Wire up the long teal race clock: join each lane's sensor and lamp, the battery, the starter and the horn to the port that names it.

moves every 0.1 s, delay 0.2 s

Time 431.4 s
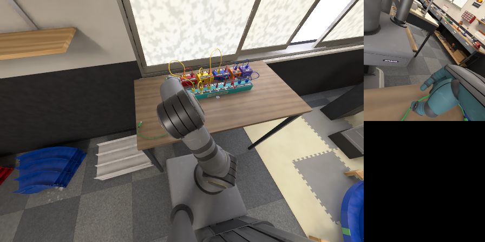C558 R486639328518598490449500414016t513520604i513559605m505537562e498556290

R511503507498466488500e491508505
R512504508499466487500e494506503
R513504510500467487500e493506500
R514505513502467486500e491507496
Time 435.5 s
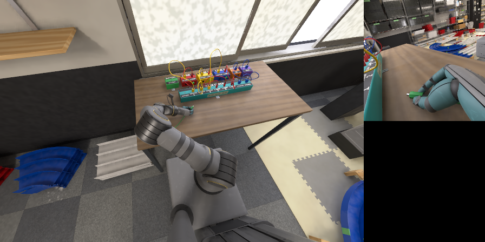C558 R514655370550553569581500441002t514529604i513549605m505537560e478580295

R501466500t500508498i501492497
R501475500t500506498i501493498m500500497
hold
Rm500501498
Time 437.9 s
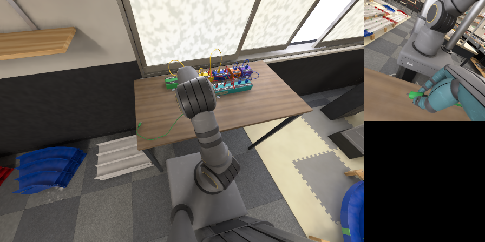C558 R518635344528596495487498401003t514529604i513549605m505538553e509557303

R496494524508531519500t502511497i502489496
R494494530510530518500t501510497i502490496
R492494534511530517500t501512496i502489496
R490494538513530516500e509500503
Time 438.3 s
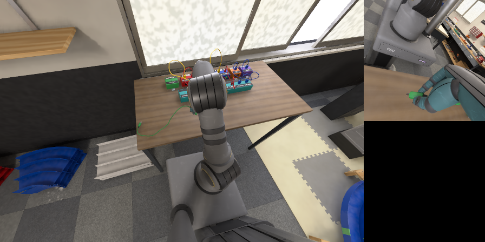C558 R517633350503600496453498412003t514528604i513549605m505538553e516556305

R489495542514531515500
R488495545516530514500
R487495547516530512500
R487496547516528510500
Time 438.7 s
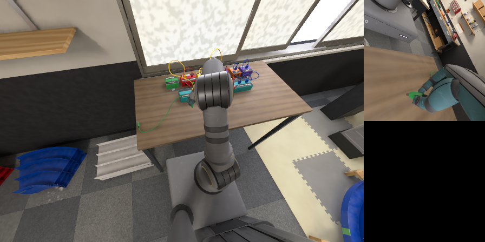C558 R513631363485598512425497433003t514529604i514549605m505538553e520556307

R487498546516526508500
R488502542514521506500
R489505538511517504500
R491510532508511502500
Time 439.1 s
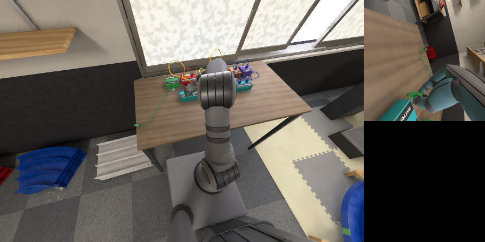C558 R508630379481592535408496461003t514529604i514549605m505538553e521556307

R492513527505507501500
R494514520e493513515
R495513515
R497508509t501510497i501490497
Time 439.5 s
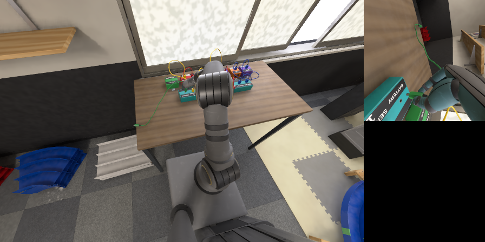C558 R505632391484587547403496476003t514529604i514549605m505538553e520558310

Rt501506498i501494498
R500501501t501505499i501495498m500499501
Ri501494498m500499502
hold
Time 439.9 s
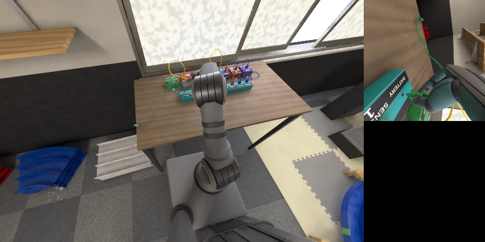C558 R504635395485586548403496477003t514529604i513549606m505538553e519561313

hold
hold
R501501500502500501500
R501503500504500502500
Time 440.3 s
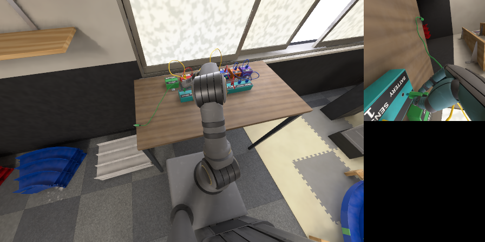C558 R504636395485586548403496477003t514528605i513549605m506537555e519561313

R501504500
R501504500
R501503500
R501504500
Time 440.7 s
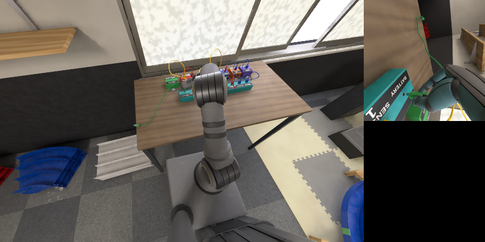C558 R504636395484584551403495477003t514528605i513549605m506537555e519561313

R501504500
R500505500
hold
hold
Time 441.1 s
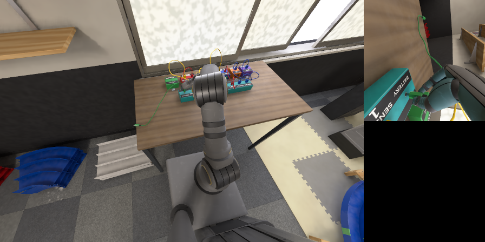C558 R504638395483584551403495477003t514528605i513549605m506537555e519561313

Rt501507498m500500501
Rt501508498i501492498
Rt502509497i502491497m500500499
Rt502510497i502490496
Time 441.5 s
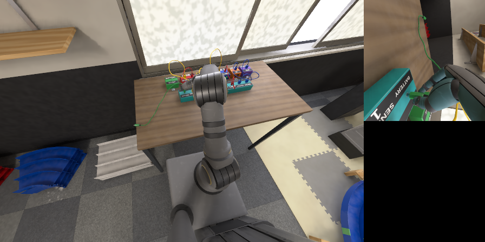C558 R504638395483584552403495477002t513528605i513549605m506537555e519562314

Rt502511497i502488496m500501498
Rt502512496i501487495
Rt502514495i502486494
R501502500500501501500t503515495i503485494
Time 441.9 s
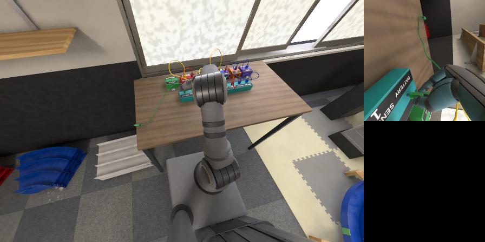C558 R504638395483584551403495477002t513529604i514549605m506537554e519562314

R501503500500501502500
hold
R501504501499501502500i502485494
R501505501499501502500
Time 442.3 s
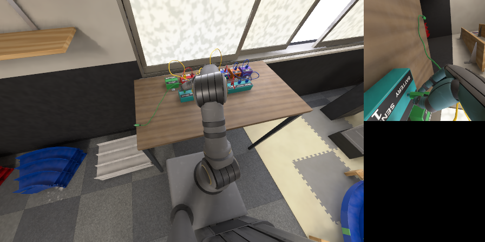C558 R504639395483584552403494477002t513529604i514549605m506538553e519561314

R502505501499501502500
hold
R501504501
hold
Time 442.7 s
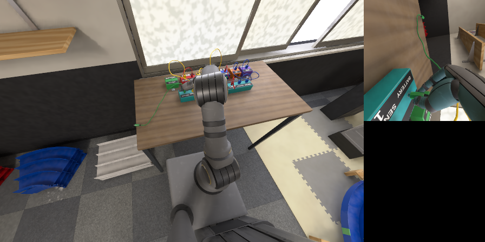C558 R504639396482584551403492478002t513529604i514549605m506538553e520562314

hold
R502507501499502503500t505523490i504477489
R503511501499503506500t506531484i506470483
R504514501498504509500
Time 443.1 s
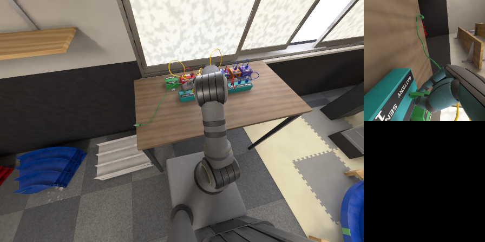C558 R504639396481584551403491478002t513529604i514549605m506538553e520562315

R503515501498504509500
R502513502t508530484i507469482
Rt506529484
hold
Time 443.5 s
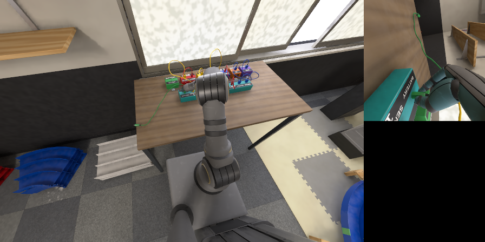C558 R505641396476582551403483482000t511531604i513550605m506538553e522563317

R500509503499500500500
hold
R500507503t505521491i505474488
R500504501t502507498i502491497
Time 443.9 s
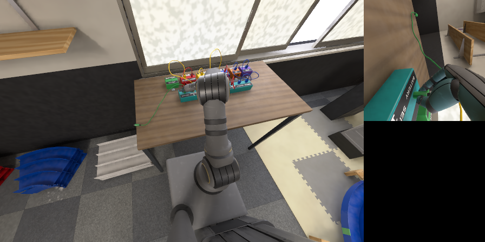C558 R505642396474582552403480484000t509533602i513551606m506538553e522564318

R500500501t500499500i500501500
R500499501t501498500
R500498501499500500500t501498500i500501500
Rt501498500i500501500
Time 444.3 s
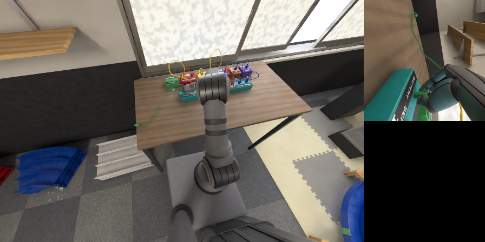C558 R505642395474582551403480484000t508533603i513553606m506538553e522564317

Rt501494500i500504499m500500501
R500499500t502491501i500506499m500500502
Rt502492501i499504499m500499503
Rt502495501i500502500m500500505
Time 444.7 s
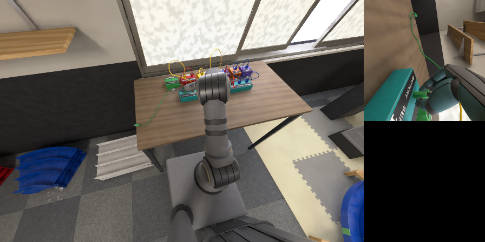C558 R505642395474582550403480484005t509529603i513555606m506538553e522564317

Rm500500505
R502499498t501498501m500500505
R503496495m500499503
R505488489m500499502
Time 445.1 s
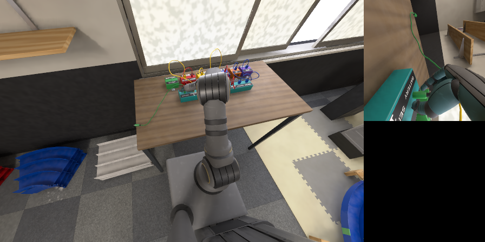C558 R505641395474582550403480484015t512521604i513559605m506538558e522563316

R506479484
R507473478
R507471474
R507474468
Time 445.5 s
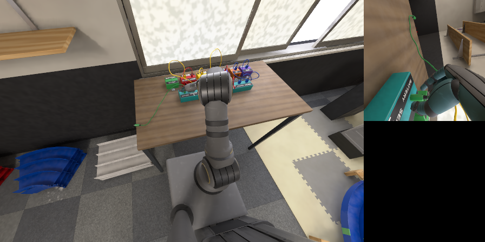C558 R507638392474582551403480484016t512520605i513559605m506536562e523560313

R507478465
R507484467
R505489472
R503494482
